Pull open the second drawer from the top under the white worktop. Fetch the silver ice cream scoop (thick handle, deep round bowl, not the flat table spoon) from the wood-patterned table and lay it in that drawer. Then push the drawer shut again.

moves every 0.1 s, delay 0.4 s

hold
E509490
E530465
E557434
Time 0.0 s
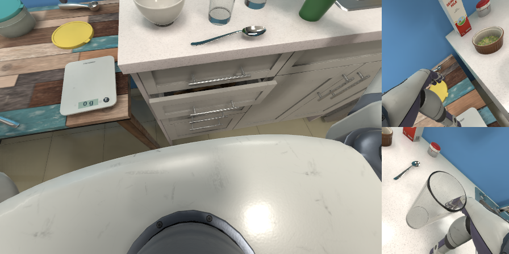C568 R558545371500600500479500598096t515488623i521606624m504606625r487607622l472604602e615547307 L423542354500600500521500402096t515512623i521394624m504394625r487393622l472396602e377533276 E489568

E576411
E580407
E564425
hold
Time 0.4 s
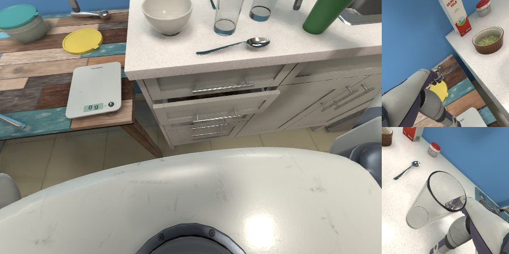C562 R571548363500600500488500599096t515488623i521606624m504606625r487607622l472604602e621550293 L435544359500600500512500401096t515512623i521394624m504394625r487393622l472396602e382535286 E494562

hold
hold
hold
hold
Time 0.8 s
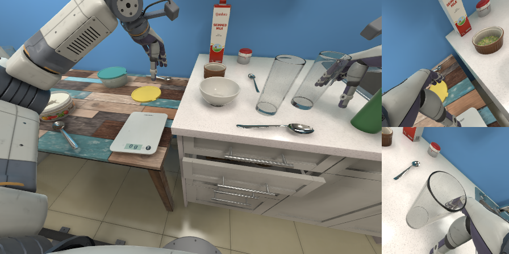C543 R606555332500600500517500599096t515488623i521606624m504606625r487607622l472604602e635558251 L474552367500600500483500401096t515512623i521394624m504394625r487393622l472396602e403543312 E511542

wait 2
R504493499
R508485498
R509474498
R507469498
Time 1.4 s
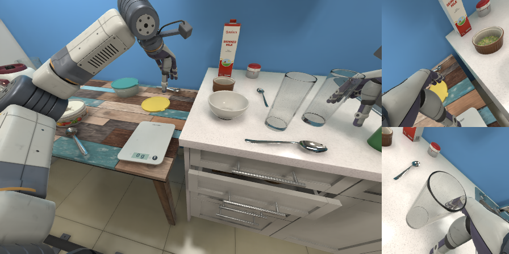C541 R608556330500600500519500598096t515488623i521606624m504606625r487607622l472604602e635558248 L477552367500600500481500402096t515512623i521394624m504394625r487393622l472396602e405543314 E512541

R504477499e498485504
Re500491499
hold
hold
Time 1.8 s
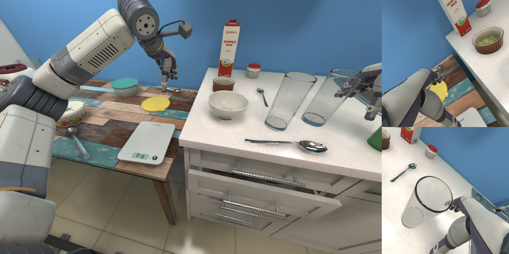C541 R611547329500600500519500598096t515488623i521606624m504606625r487607622l472604602e634554251 L477552367500600500481500402096t515512623i521394624m504394625r487393622l472396602e405543314 E512541

hold
R499498500 L500498500
R500493500e500495501 L500494500e500493500
R500486500e500487501 L500486500e500486500
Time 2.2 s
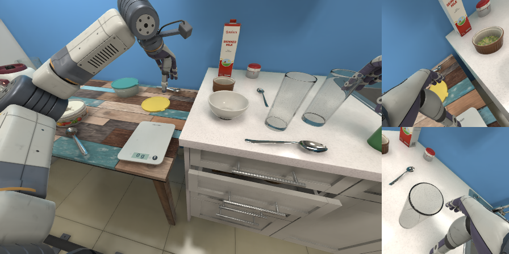C541 R612545329500600500519500598096t515488623i521606624m504606625r487607622l472604602e634552250 L477552367500600500481500402096t515512623i521394624m504394625r487393622l472396602e405543314 E512541

R500480500e500480500 L500479500e500480500
R500475500e499476502 L500474499e501477500
R500474500e499476503 L500474500e501476500
R500476500e500478501 L500477500e500478500
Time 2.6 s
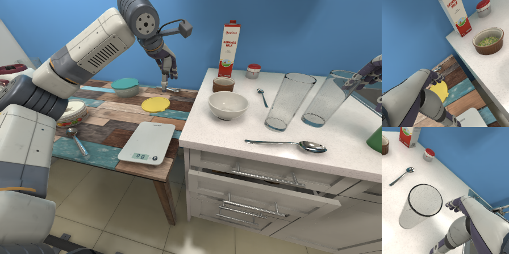C541 R612545329500600500519500598096t515488623i521606624m504606625r487607622l472604602e634552251 L477552367500600500481500402096t515512623i521394624m504394625r487393622l472396602e405543314 E512541

R500477500e500477500 L500477500e500477500
R500478500e500477500 L500477500e500477500
R500477499e500477500 L500477500e500477500
R500478500e500477499 L500478500e500478500
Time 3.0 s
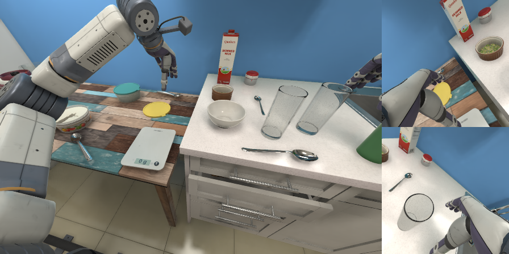C541 R612543329500600500519500598096t515488623i521606624m504606625r487607622l472604602e634552251 L477551367500600500481500402096t515512623i521394624m504394625r487393622l472396602e405542314 E512541

R500479500e500479500 L500480500e500479500
R500480500e500480500 L500480500e500480500
R500480500e500480500 L500480500e500479500
R500480500e500480499 L500480500e500479500
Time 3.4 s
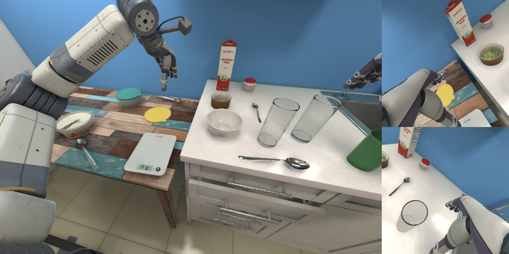C541 R612543329500600500519500598096t515488623i521606624m504606625r487607622l472604602e634551251 L477551367500600500481500402096t515512623i521394624m504394625r487393622l472396602e405542314 E512541

R500483500e501481498 L500482500e499481500
R500489500e501485497 L500488500e498485500
hold
hold
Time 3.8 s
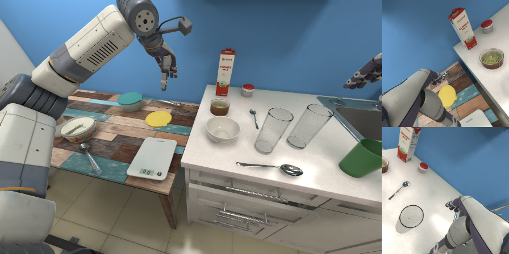C541 R612543329500600500519500598096t515488623i521606624m504606625r487607622l472604602e634551251 L477551367500600500481500402096t515512623i521394624m504394625r487393622l472396602e405542314 E512541

hold
hold
hold
hold
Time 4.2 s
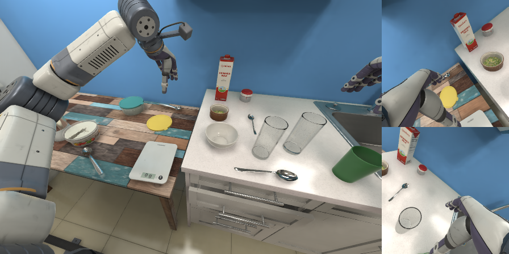C541 R612546329500600500519500598096t515488623i521606624m504606625r487607622l472604602e634553251 L477553367500600500481500402096t515512623i521394624m504394625r487393622l472396602e405544314 E512541

B500503496
B500508488
B500515478
B500523468
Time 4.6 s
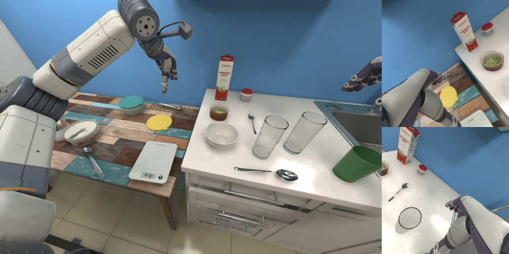C541 R612545329500600500519500598096t515488623i521606624m504606625r487607622l472604602e634553251 L477553367500600500481500402096t515512623i521394624m504394625r487393622l472396602e405544314 E512541

B500530459
B499537450
B497543442
B495550435
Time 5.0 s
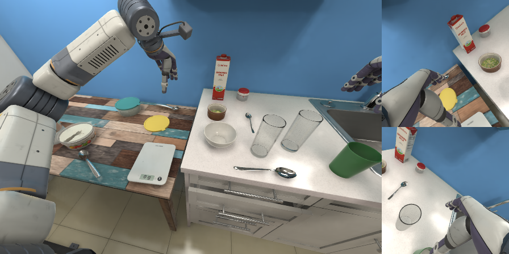C541 R612546329500600500519500598096t515488623i521606624m504606625r487607622l472604602e634553251 L477553367500600500481500402096t515512623i521394624m504394625r487393622l472396602e404544314 E512541

B492554429
B488558424
B484560420
B480561418
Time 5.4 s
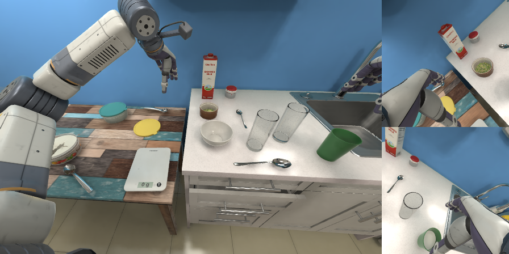C541 R612546329500600500519500598096t515488623i521606624m504606625r487607622l472604602e634553251 L477553367500600500481500402096t515512623i521394624m504394625r487393622l472396602e404544314 E512541

B476561417
B473560416
B470556418
B467553419
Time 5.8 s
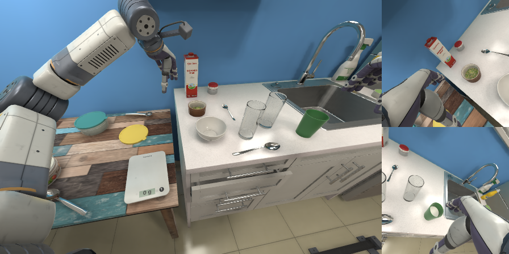C541 R612545329500600500519500598096t515488623i521606624m504606625r487607622l472604602e634553250 L477553367500600500481500402096t515512623i521394624m504394625r487393622l472396602e405544314 E512541

B466547425
B467541430
B468536435
B471530442
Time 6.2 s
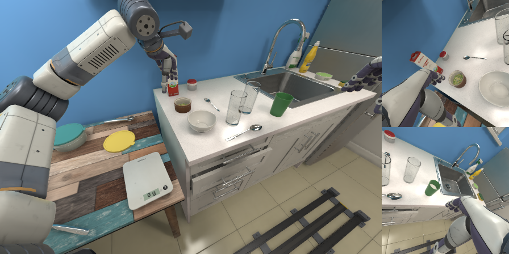C541 R612545329500600500519500598096t515488623i521606624m504606625r487607622l472604602e634553250 L477553367500600500481500402096t515512623i521394624m504394625r487393622l472396602e405544314 E512541

B474524450
B478518459
B482514468
B487510478
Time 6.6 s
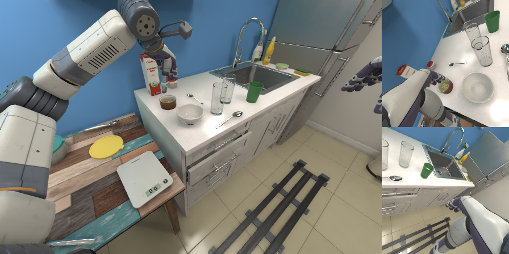C541 R612545329500600500519500598096t515488623i521606624m504606625r487607622l472604602e634553251 L477553367500600500481500402096t515512623i521394624m504394625r487393622l472396602e405544314 E512541

B493505488
hold
hold
hold
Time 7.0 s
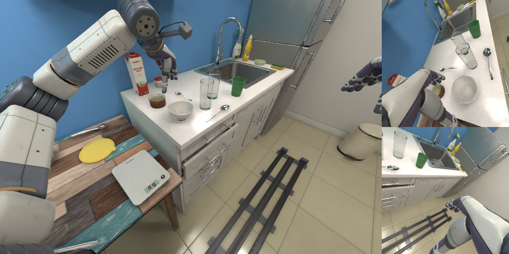C541 R612545329500600500519500598096t515488623i521606624m504606625r487607622l472604602e634553251 L477553367500600500481500402096t515512623i521394624m504394625r487393622l472396602e405544314 E512541

hold
hold
hold
hold
